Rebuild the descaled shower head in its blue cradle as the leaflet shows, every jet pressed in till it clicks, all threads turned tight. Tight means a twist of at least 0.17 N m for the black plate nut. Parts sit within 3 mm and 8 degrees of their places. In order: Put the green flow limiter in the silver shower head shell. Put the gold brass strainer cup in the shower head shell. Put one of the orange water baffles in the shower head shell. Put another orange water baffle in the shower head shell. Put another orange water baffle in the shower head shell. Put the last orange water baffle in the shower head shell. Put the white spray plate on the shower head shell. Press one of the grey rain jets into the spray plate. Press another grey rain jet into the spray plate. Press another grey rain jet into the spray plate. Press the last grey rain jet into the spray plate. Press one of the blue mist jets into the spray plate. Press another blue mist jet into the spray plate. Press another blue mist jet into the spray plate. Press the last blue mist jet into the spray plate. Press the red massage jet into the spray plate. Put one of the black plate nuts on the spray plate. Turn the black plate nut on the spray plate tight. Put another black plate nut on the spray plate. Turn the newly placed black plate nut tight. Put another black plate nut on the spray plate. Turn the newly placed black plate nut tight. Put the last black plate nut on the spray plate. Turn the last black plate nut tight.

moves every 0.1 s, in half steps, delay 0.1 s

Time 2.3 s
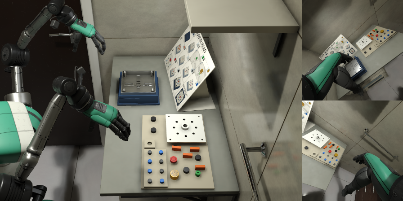C543 R466703428500600501600500493096t515488623i521606624m504606625r487607622l472604602e404706372 L433704538501600500400501508096t515512623i521394624m504394625r487393622l472396602e352716545

hold
R497500496
R495500488
R489498477
R482498464 L498498499
R476498450
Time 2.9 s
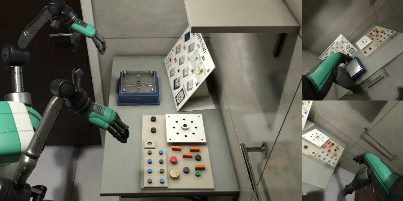C543 R464703423500600501600500493096t515488623i521606624m504606625r487607622l472604602e403706366 L434704538501600500400501508096t515512623i521394624m504394625r487393622l472396602e353716545

R472500436
R468500426
R463500417
R458498410
R455498406
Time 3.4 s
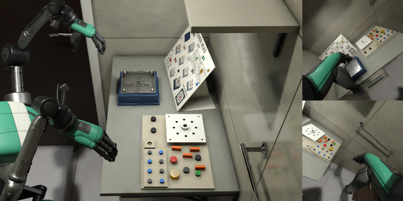C543 R455703403501600501600499493096t515488623i521606624m504606625r487607622l472604602e398710347 L433704538501600500400501508096t515512623i521394624m504394625r487393622l472396602e352716545

R455498403
R455500402
R456500404
R458498410e458524445
R462498416e459522453
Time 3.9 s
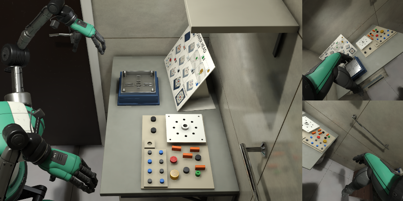C543 R443703377501600501600499493096t515488623i521606624m504606625r487607622l472604602e388717329 L434704538501600500400501508096t515512623i521394624m504394625r487393622l472396602e353716545

R464498424e460520460
R470500436e462514468
R477500448e467512477
R483498462e474508485
R490500475e485504490
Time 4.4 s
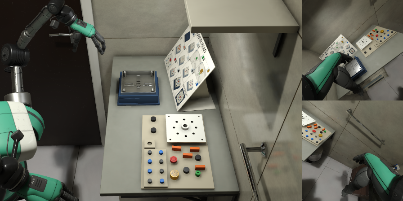C543 R436703361501600501600500493096t515488623i521606624m504606625r487607622l472604602e379721321 L433704538501600500400501508096t515512623i521394624m504394625r487393622l472396602e353716545

R493498487
hold
hold
R502500501
hold
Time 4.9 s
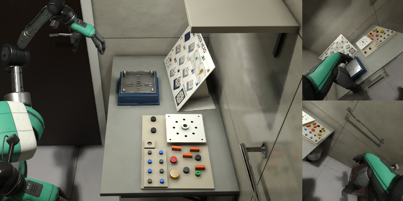C543 R435703360500600500600500493096t515488623i521606624m504606625r487607622l472604602e378721320 L433704538501600500400501508096t515512623i521394624m504394625r487393622l472396602e352716545

hold
hold
L499500502498498499500
L496504507492494498500
L494510517484490496500
L493514523477486497500
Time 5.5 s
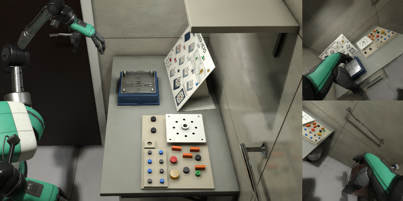C543 R435703359500600500600500493096t515488623i521606624m504606625r487607622l472604602e378721320 L433705540502600494400502504096t515512623i521394624m504394625r487393622l472396602e352719547

L493518528468480497500e500544527
L495524529462478496500e505558534
L501528525456476498500e509566536
L508530520451476500500e516570535
L518532509447478503500e526578533
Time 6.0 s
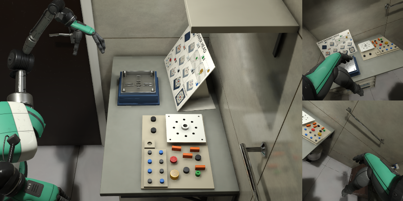C543 R435703360500600500600500493096t515488623i521606624m504606625r487607622l472604602e378721320 L433711545509591459402502483096t515512623i521394624m504394625r487393622l472396602e353734556

L530534495445482506500e544578529
L545534478449488508500e560576523
L563542455459498511500e575572515
L576546429477508511500e594560505
L583550401493518510500e609552492
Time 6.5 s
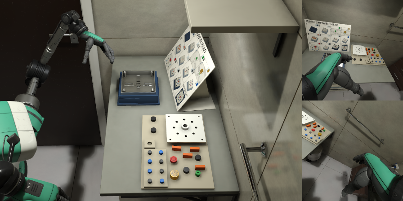C543 R435703360500600500600500493096t515488623i521606624m504606625r487607622l472604602e378721320 L446720535506569427403486479096t515512623i521394624m504394625r487393622l472396602e371754561

L584548377508528506500e617536481
L575546354524536501500e609512470
L563548339538542492500e608500458
L548546334545546487500e601490450
L531542336549548482500e590478445
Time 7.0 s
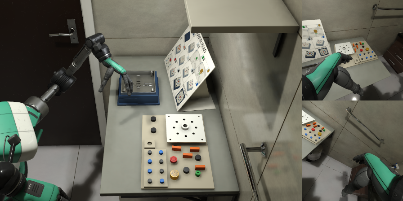C543 R435703360500600500600500493096t515488623i521606624m504606625r487607622l472604602e378721320 L465734498486584448401488508096t515512623i521394624m504394625r487393622l472396602e401757551

L513536345551546479500e578472443
L501532360549542478500e568466440
L494528378547538479500e556464441
L489524398542534479500e542462447
L488520418535528479500e531468455
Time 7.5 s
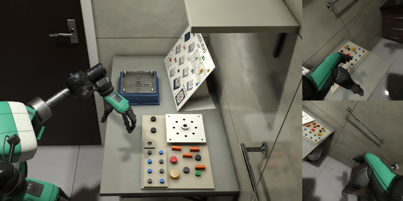C543 R435703360500600500600500493096t515488623i521606624m504606625r487607622l472604602e378721320 L465743464492600495409495541096t515512623i521394624m504394625r487393622l472396602e418748535

L487516437528522485500e522474464
L489512454521516488500e517480471
L494506472513510491500e509486482
L496502489
L498500499500502500500
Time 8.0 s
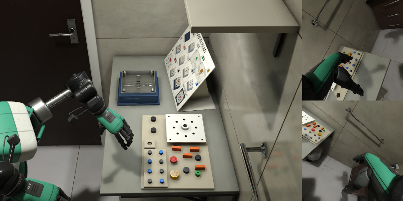C543 R435703360500600500600500493096t515488623i521606624m504606625r487607622l472604602e378721320 L464746454503599513415496552096t515512623i521394624m504394625r487393622l472396602e422743529

hold
hold
hold
R496492500 L498492499
R493480501e493482501 L496478500501500498500e504496491
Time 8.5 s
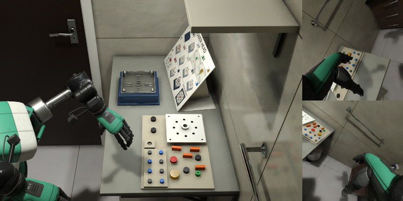C543 R435703360500600500600500493096t515488623i521606624m504606625r487607622l472604602e378721320 L464745454502599512415496552096t515512623i521394624m504394625r487393622l472396602e422743529

R493464501501500498500e489466499 L493462501e502488487
R491450500e491454500 L493448501499500497500e496474487
R491444500e498452504 L494444499e495468484
R497446501498500499500e501450507 L498446499e492464485
R504454502e498456504 L502456501e489462490
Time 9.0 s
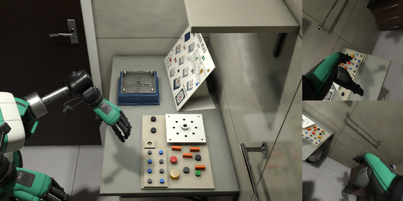C543 R433689360502600500600498493096t515488623i521606624m504606625r487607622l472604602e376709321 L462732454504599512415497552096t515512623i521394624m504394625r487393622l472396602e421736524

R503458499e496456503 L502458501e488464492
R500458500e496458503 L500460500e489464492
R500460500e498460504 L500460500e489464492
R503460499e498462504 L500462500e489466492
R503460499e498462504 L503462499e489466490
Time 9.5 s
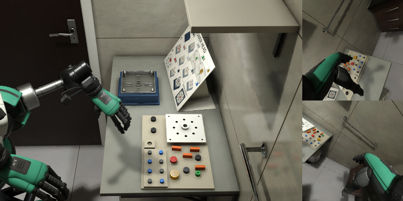C543 R433678360501600500600499493096t515488623i521606624m504606625r487607622l472604602e376698322 L463721454504599512415497552096t515512623i521394624m504394625r487393622l472396602e418726522

R503462499e498462504 L503462499e490468490
R504464502e500462504 L502464501e490470488
R504470500501500503500e497464501 L503472499499500502500e490474488
R504482500e495472497 L503484499e492484489
R505496498 L503496499e498500492
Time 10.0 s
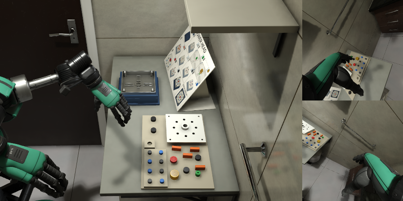C543 R434670360500600501600500493096t515488623i521606624m504606625r487607622l472604602e375688323 L463712454503599512415496552096t515512623i521394624m504394625r487393622l472396602e416719519

L503504499502500501500e504506493
hold
hold
L497492501
hold
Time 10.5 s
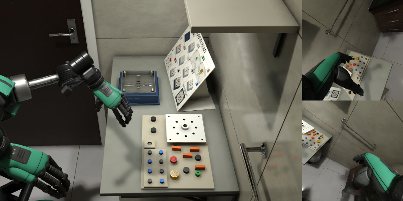C543 R435670359500600501600500493096t515488623i521606624m504606625r487607622l472604602e375689323 L464713454502599513415495552096t515512623i521394624m504394625r487393622l472396602e416720519

B503500501
B508501502
R504500500 B514502503
B519503503
B524504505
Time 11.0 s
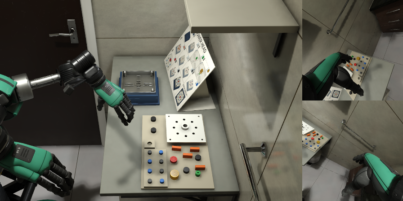C543 R441670361500600501600500494096t515488623i521606624m504606625r487607622l472604602e381689323 L469713455503599513414496552096t515512623i521394624m504394625r487393622l472396602e421720520

B528504506
B531504506
B534505507
B537506508
B539506508
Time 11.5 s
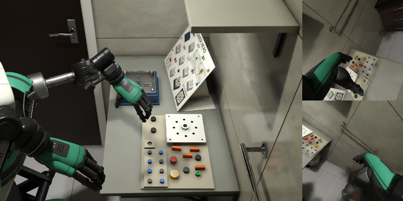C543 R460670365500600501600500496096t515488623i521606624m504606625r487607622l472604602e402689326 L485713460502599513413496549096t515512623i521394624m504394625r487393622l472396602e436719523

B540506508
B539506508
B538505508
B537505507
B535505507
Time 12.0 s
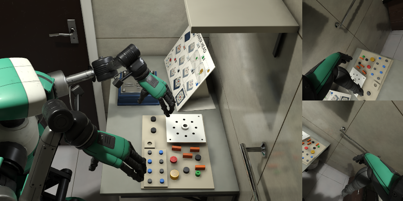C543 R483670370500600501600500499096t515488623i521606624m504606625r487607622l472604602e426689330 L506713466502599513412496547096t515512623i521394624m504394625r487393622l472396602e454719528

B531505506
B527504506
B523503505
B519502504
B514502503
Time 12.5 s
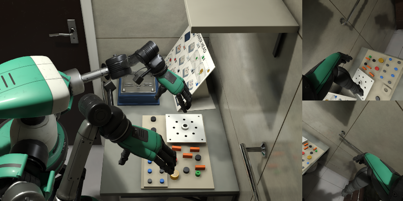C543 R498670374500600501600500501096t515488623i521606624m504606625r487607622l472604602e442689333 L519713471501599513411496545096t515512623i521394624m504394625r487393622l472396602e467719531

B508501502
hold
hold
hold
hold
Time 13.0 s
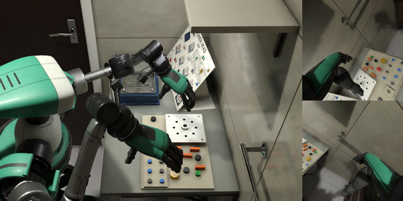C543 R500670375500600501600500502096t515488623i521606624m504606625r487607622l472604602e444689333 L521712471502599513411496545096t515512623i521394624m504394625r487393622l472396602e468719532

hold
hold
E504512
E512538
E521567
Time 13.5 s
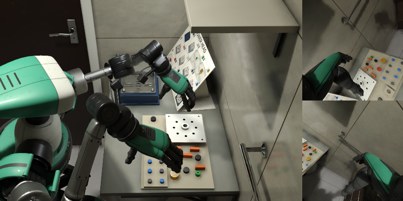C543 R500670375500600501600500501096t515488623i521606624m504606625r487607622l472604602e444689333 L521713471502599513411496545096t515512623i521394624m504394625r487393622l472396602e468719532

E526585
E524580
E516554
hold
hold
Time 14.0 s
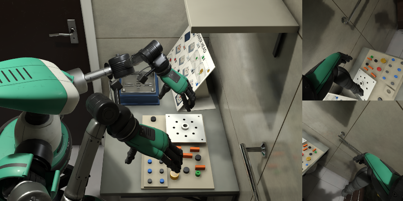C543 R500670375500600501600500501096t515488623i521606624m504606625r487607622l472604602e444689333 L521713471502599513411496545096t515512623i521394624m504394625r487393622l472396602e468719532

hold
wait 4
Lr500502500
Li501500500m501500500r500520501l501508504
Li502500500r501551487l503537506
Li502500500m502500500r502562457l507561486
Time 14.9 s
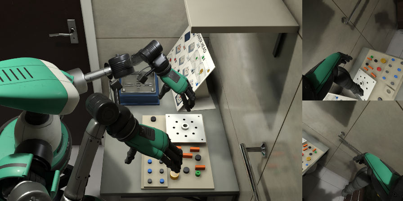C543 R500670375500600501600500501096t515488623i521606624m504606625r487607622l472604602e444689333 L521713471502599513411496545096t515512623i522395624m504394625r488407623l472401605e468719532

Lr502541448l506553460
Lr502514463l504526456
Lr501501487l500503474
Ll500500492
Lt500498501i500506501m500503500r500500496l501499495
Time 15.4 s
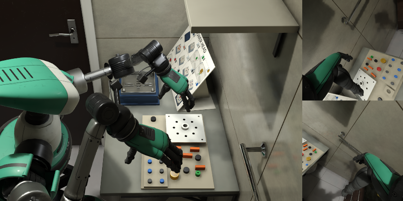C543 R500670375500600501600500501096t515488623i521606624m504606625r487607622l472604602e444689333 L521713471502599513411496545096t515512623i523394624m506394625r490460570l478461564e468719532

L504496495t500492501i500511501m500508500
L509498489t500489501i501514501m500512500e499488502
L516516482497502500500t500488501i501512500m500512500l500500499e497490503
L522538477496502499500t500488500i500511500m500512500e500508500
L530556471494502500500t500488500i500511500m500512500
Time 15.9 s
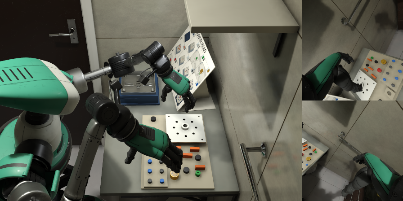C543 R500670375500600501600500502096t515488623i521606624m504606625r487607622l472604602e444688333 L523715468502599512411496546075t515500625i524411626m506407625r490460566l479461560e468719532

L535570464494502500500t500488500i500512500m500512500
L539582460493502499500t500488500i500512500m500512500
L539588457493502499500t500489500i500507500m500512500
L539590457493502499500t500491500i500506500m500507500
L539590460494502498500t500498500m500505500
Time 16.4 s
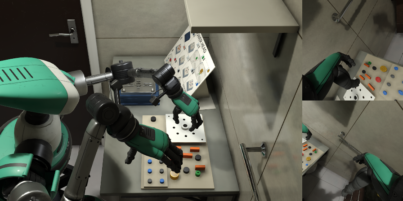C543 R500670375500600501600500501096t515488623i521606624m504606625r487607622l472604602e444688333 L534735458501600506412498547039t515481625i524427626m506427625r490460566l479461560e470730527

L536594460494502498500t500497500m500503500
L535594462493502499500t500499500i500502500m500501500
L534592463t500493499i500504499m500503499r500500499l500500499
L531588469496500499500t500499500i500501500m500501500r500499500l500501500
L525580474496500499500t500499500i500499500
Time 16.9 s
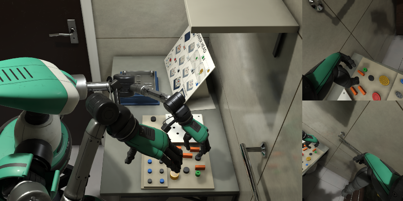C543 R500670375500600501600500501096t515488623i521606624m504606625r487607622l472604602e444688333 L544760448501600501413500549029t515476624i524433625m506431625r490460566l479461559e471741520

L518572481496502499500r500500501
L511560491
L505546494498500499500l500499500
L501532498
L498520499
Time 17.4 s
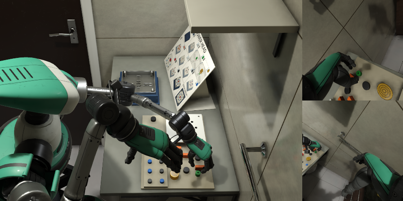C543 R500670375500600501600500502096t515488623i521606624m504606625r487607622l472604602e444688333 L547776444502600499413502549030t515476624i524431625m506431625r490460566l479461560e469747518

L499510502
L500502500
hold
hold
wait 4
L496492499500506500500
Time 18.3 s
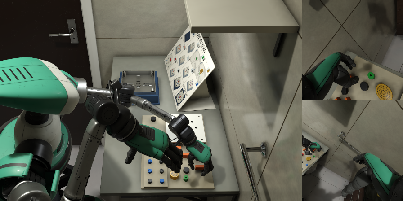C543 R500670375500600501600500501096t515488623i521606624m504606625r487607622l472604602e444688333 L547778444502600499413502549030t515476624i524431625m506431625r490460566l478461560e469748518

L490486497500512500500
L482484493498520499500
L476488488498528499500
L473492488500532500500
L473494488500534500500
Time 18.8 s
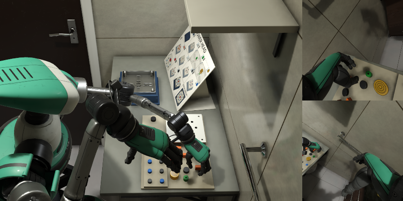C543 R500670375500600501600500502096t515488623i521606624m504606625r487607622l472604602e444688333 L543776442502600498423503563030t515476624i524431625m506431625r490460566l478461560e468748520

L473498488500532500500
L473500488499532502500
L474504491499532502500
L477508491500528500500
L485512493500516500500
